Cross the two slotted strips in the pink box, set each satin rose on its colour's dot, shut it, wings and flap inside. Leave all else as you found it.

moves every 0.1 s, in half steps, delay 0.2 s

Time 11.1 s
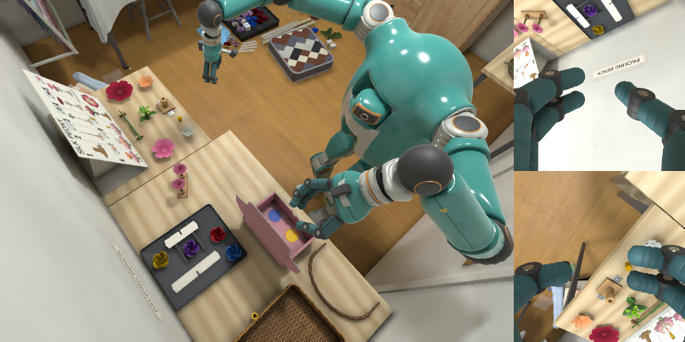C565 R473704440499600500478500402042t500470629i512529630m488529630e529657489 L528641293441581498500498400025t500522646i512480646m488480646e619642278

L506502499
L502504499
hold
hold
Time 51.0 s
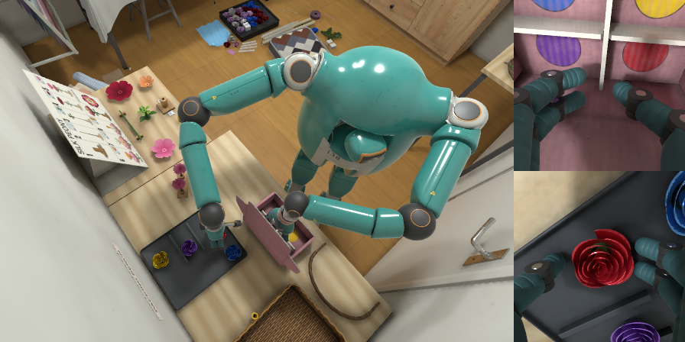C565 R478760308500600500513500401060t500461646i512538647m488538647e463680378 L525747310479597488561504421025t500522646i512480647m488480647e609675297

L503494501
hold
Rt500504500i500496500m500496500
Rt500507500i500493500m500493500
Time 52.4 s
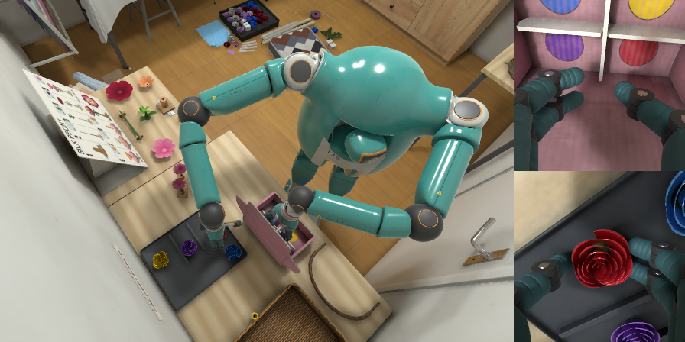C565 R478760309500600500513500401047t500467646i512532647m488532647e463680378 L526744311479597489561504421026t500522646i512479647m488479647e610674296

R502470499
R502470499
R500478500
R498490501
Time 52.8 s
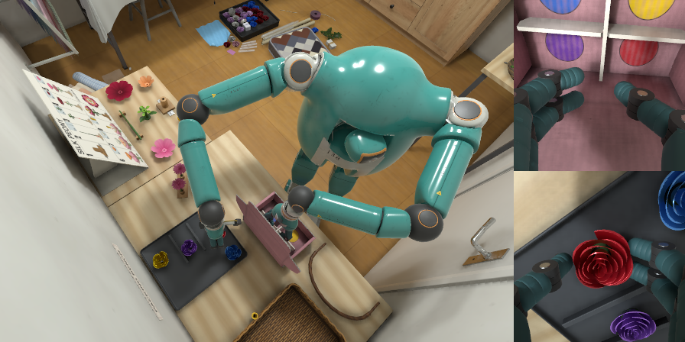C565 R478755308500600500513500401046t500468646i512532646m488531646e462677379 L526744311479597488561504421026t500522646i512479647m488479647e610674296

hold
R500500500
hold
R500496500 L502498499
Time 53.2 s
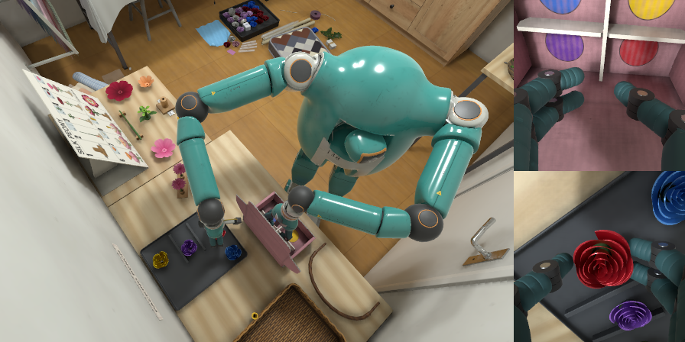C565 R478753309500600500513500401045t500469645i512531646m488531646e462677379 L526744311479597489561504421026t500522646i512479647m488479647e610674296

R502482499e498484501 L508486494501506497500
R501460497500498500500 L519472484503512496500
R504428495498496501500 L535452464502520495500
R509404495500496500500 L550440445503524492500
R518388495500494500500 L555434429504522491500
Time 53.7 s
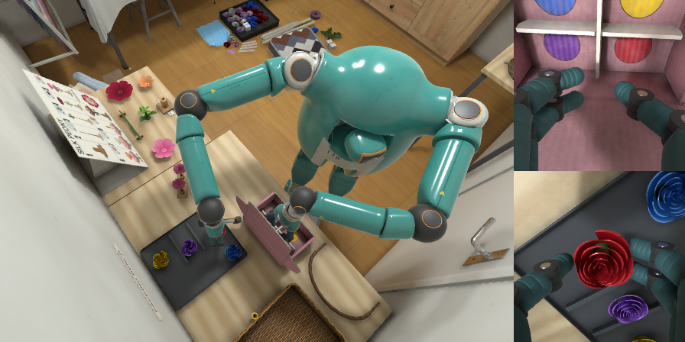C565 R478746308500600500514500401045t500469645i512531646m488531646e461672380 L529739308480598491556503417026t500522646i512479647m488479647e614670293

R525386496498490501500m500498500 L556436417504520491500
R535386498499488503500 L555438411503518492500
R545388499499486503500e506450486 L553440410503516492500
R558394499497482504500e510452481 L553440410502514490500e530462493
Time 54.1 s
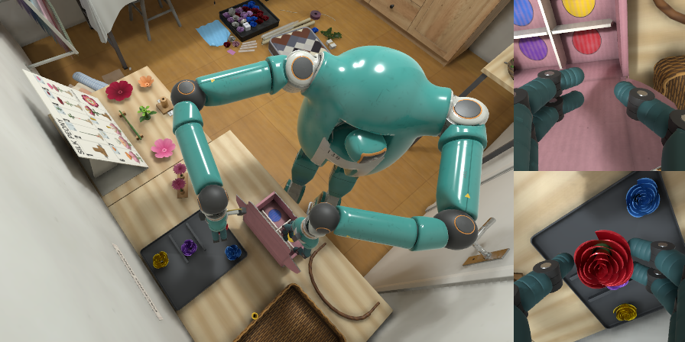C565 R482722308499600498520499402045t500469645i512531646m488531646e461662379 L541725291485599495542502409026t500522646i512479647m488479647e626662288

R570404500497480504500e514460475 L553438410502514490500e521460498
R581414501496474505500i500498500 L548434410502514490500
R593432501496468505500 L547438413503512489500
R603458499494462505500 L541440423502512490500
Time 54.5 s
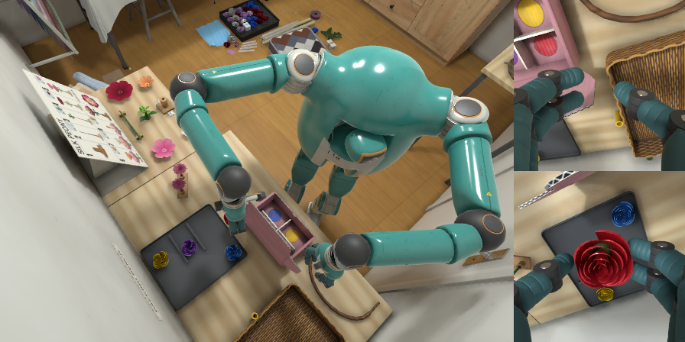C565 R496699308496600496534497406044t500469645i512531646m488530646e464652374 L553711271492600498531501405026t500522646i512479647m488479647e631654287

R606486497495458507500 L532446436500512491500
R601524495497456508500t500503499 L522462459501508493500
R588558493497456508500 L512478480
R568586488499462507500 L503494494499502498500
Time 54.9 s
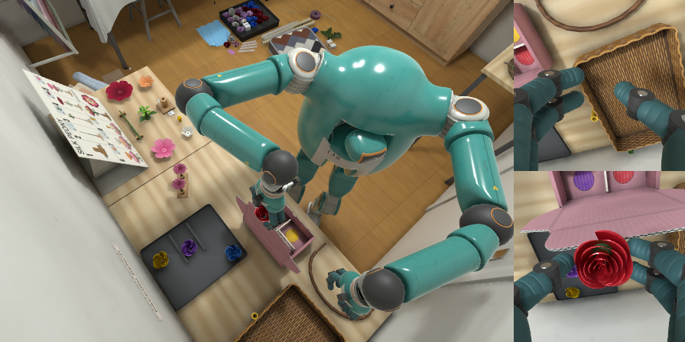C565 R519692307493599490561496420044t500469645i512531646m488530646e471651361 L561699255499600500523500403026t500522646i512479647m488479647e628649289

R548602484501466506500e525548460 L499498498
R529614483503470505500e519554472
R514616484503474505500e515560481
R503612485501476506500e511558490
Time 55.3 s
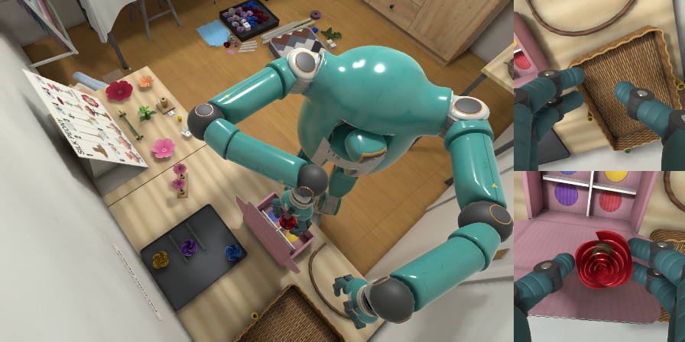C565 R532712304490599488581501441043t500470645i512531646m488530646e477662352 L562697254500600500522500402026t500522646i512479647m488479647e628649289

R499606485500478504500
R496578488501484502500
R496550493501492502500
R498524496498496501500
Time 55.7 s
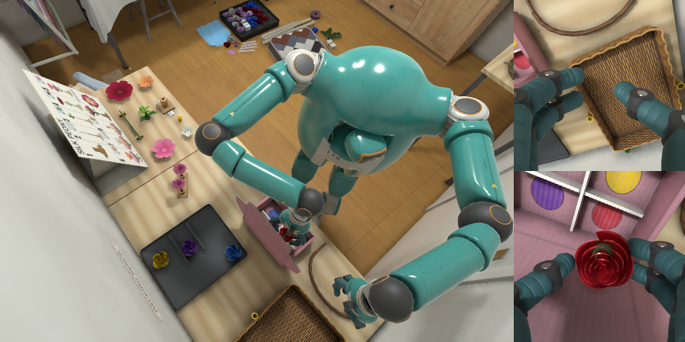C565 R533736301488599488590506456043t500470645i512531646m488530646e479674350 L562697254500600500522500402026t500522646i512479647m488479647e628649289

hold
hold
hold
R495508496
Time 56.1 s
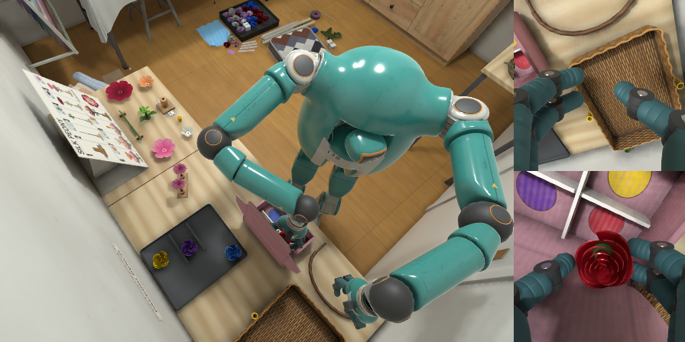C565 R533741300488598487591506458043t500470645i512530646m488530646e479675350 L562697254500600500522500402026t500522646i512479647m488479647e628649289

R491518491
R488532490501498502500
R489544492
R495548496
